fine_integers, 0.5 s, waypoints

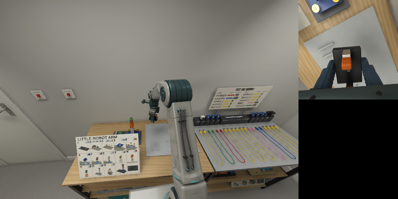R 603 30 252, 0 0 -100, 91 -42 0, 46. Base. Camera 11 139 858, 81 -10 -57, -12 -99 0
60277,3009,25248,26455,16888,5,4611,0,0,0

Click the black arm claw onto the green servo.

60646,21037,32735,23277,21077,-3,3618,2,2,-2
